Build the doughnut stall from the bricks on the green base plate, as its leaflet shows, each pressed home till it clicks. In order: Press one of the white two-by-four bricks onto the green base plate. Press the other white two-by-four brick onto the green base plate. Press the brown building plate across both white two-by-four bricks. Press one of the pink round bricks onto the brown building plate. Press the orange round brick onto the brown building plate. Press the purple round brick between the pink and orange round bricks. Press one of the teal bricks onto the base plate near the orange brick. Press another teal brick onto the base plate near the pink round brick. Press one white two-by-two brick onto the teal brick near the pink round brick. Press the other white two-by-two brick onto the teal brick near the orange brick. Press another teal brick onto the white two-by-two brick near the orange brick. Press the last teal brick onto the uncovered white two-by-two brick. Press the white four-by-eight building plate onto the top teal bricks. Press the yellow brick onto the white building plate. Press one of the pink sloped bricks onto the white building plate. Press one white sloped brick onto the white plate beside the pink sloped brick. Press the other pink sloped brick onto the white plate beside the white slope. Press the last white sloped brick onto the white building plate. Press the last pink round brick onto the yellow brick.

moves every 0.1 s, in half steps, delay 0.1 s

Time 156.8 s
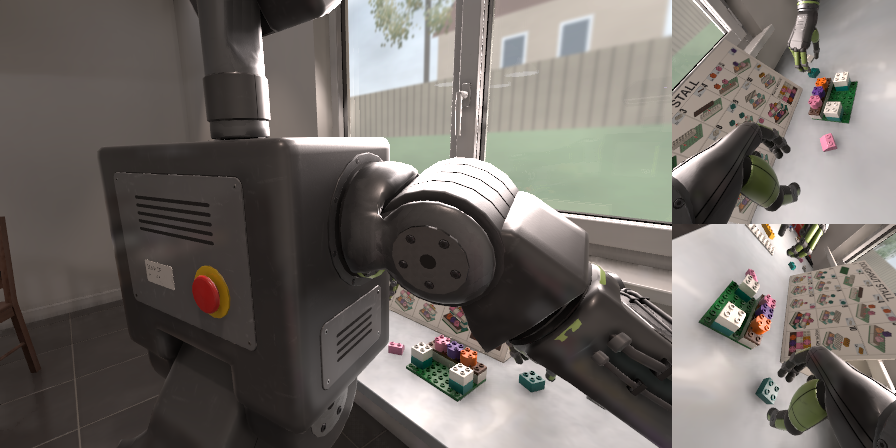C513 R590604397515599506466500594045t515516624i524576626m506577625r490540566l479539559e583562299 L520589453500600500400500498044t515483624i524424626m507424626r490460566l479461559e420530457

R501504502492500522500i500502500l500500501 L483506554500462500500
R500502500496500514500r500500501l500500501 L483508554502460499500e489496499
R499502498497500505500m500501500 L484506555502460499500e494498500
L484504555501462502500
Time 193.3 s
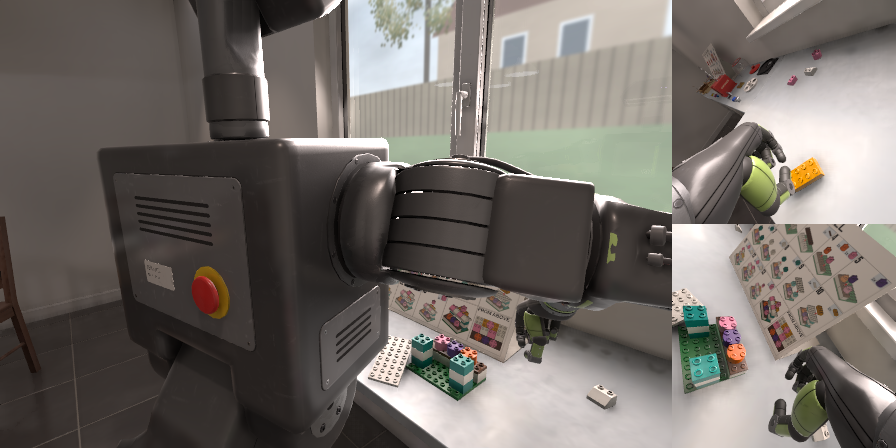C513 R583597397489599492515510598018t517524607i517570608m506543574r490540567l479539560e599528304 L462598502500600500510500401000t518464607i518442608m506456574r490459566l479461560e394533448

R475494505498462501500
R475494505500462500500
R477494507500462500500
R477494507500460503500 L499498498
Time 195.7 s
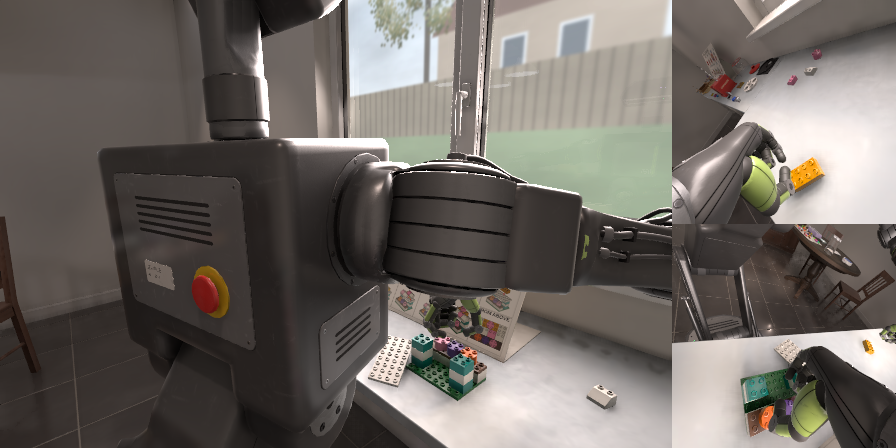C513 R554594406510599487401511506018t517524607i517570608m506543574r490540567l479539560e595533343 L462598502500600500510500401000t518464607i518442608m506456574r490459566l479461560e394533448

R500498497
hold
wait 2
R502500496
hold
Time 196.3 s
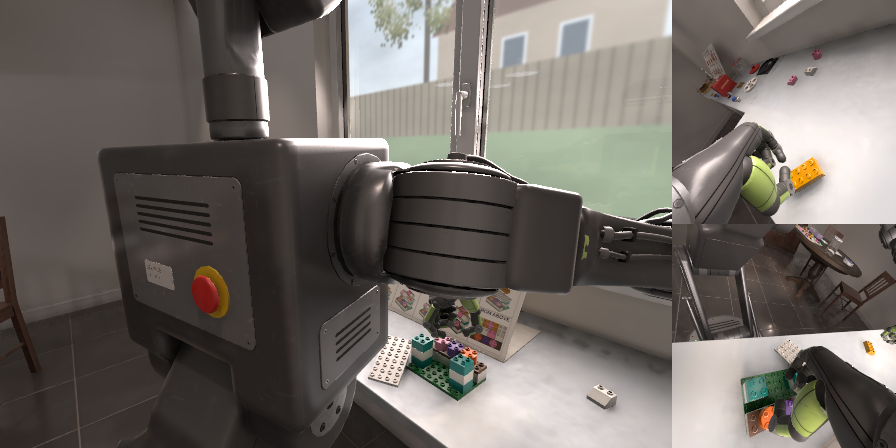C513 R554594406511599487401511506018t517524607i517570608m506543574r490540567l479539560e595533344 L462598502500600500510500401000t518464607i518442608m506456574r490459566l479461560e394533448

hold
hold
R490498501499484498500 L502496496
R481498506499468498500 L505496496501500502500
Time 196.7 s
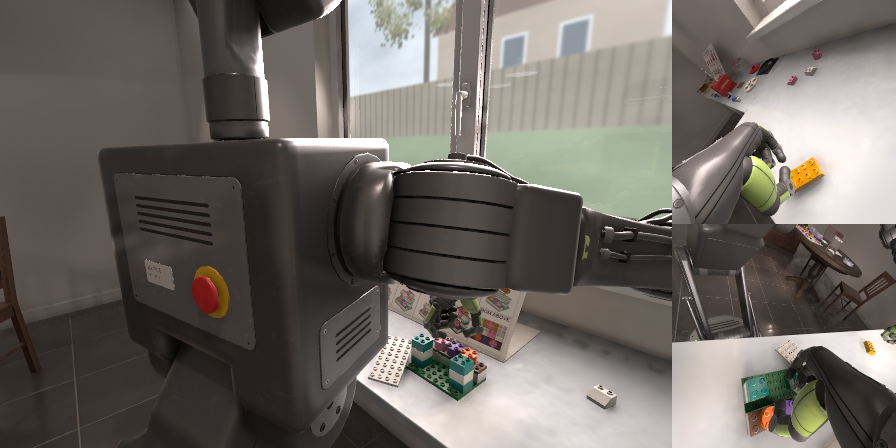C513 R554594406511599487401512502018t517524607i517570608m506543574r490540567l479539560e595534345 L462598502500600500510500401000t518464607i518442608m506456574r490459566l479461560e394533448

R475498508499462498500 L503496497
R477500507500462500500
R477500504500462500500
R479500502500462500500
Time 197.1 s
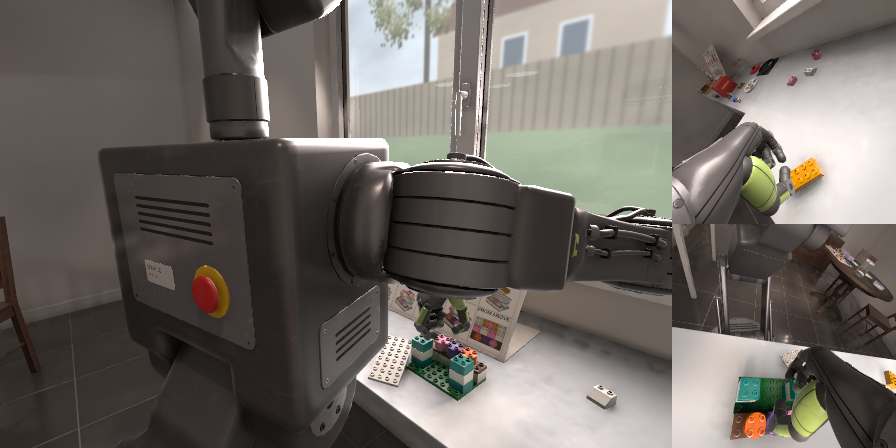C513 R549594408515598491404512473018t517524607i517570608m506543574r490540567l479539560e591534354 L462598502500600500510500401000t518464607i518442608m506456574r490459566l479461560e395533449

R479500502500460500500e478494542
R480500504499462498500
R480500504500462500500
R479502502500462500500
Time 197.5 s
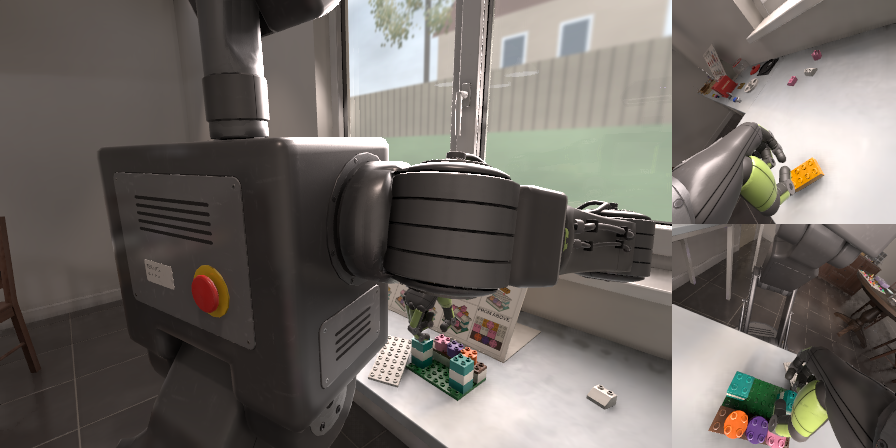C513 R544595409517598495416512447018t517524607i517570608m506543574r490540567l479539560e586534362 L462598502500600500510500401000t518464607i518442608m506456574r490459566l479461560e395533449

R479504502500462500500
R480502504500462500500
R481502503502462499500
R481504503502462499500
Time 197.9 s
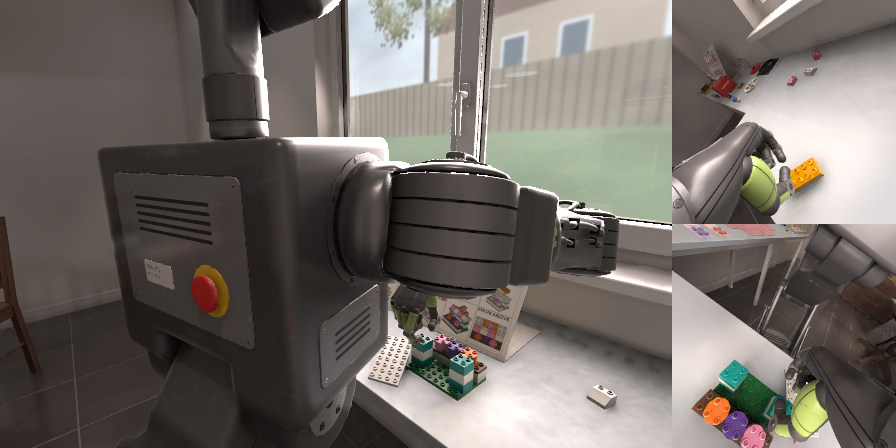C513 R540596411518598500432512427018t517524607i517570608m506543574r490540567l479539560e582534367 L462598502500600500510500401000t518464607i518442608m506456574r490459566l479461560e395533449

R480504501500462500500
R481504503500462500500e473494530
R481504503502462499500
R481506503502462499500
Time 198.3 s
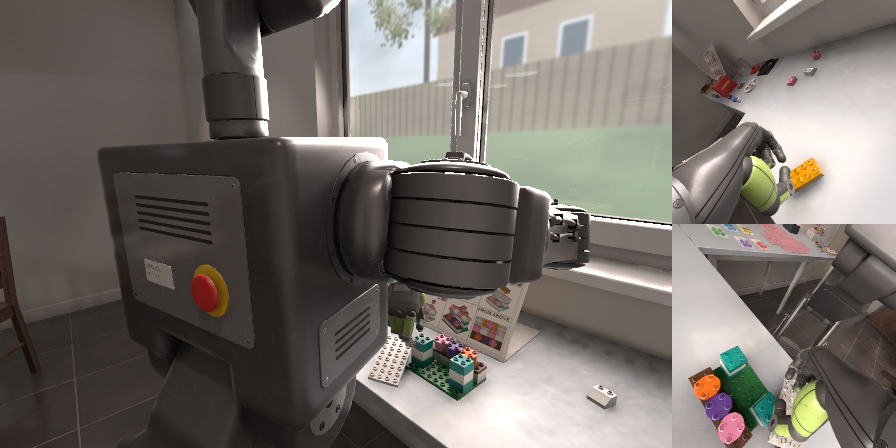C513 R535597412518598506459513410018t517524607i517570608m506543574r490540567l479539560e576533374 L462598502500600500510500401000t518464607i518442608m506456574r490459566l479461560e395533449

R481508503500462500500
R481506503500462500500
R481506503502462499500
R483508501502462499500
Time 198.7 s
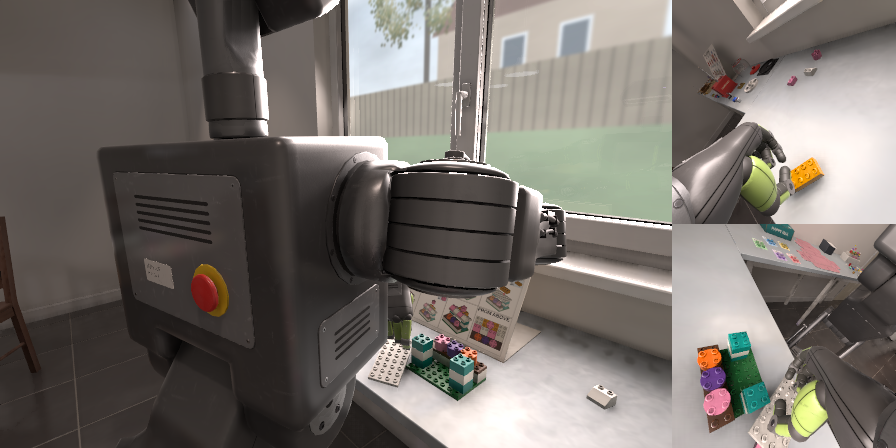C513 R532599413516598511484513402018t517524607i517570608m506543574r490540567l479539560e572534378 L462598502500600500510500401000t518464607i518442608m506456574r490459566l479461560e395533449

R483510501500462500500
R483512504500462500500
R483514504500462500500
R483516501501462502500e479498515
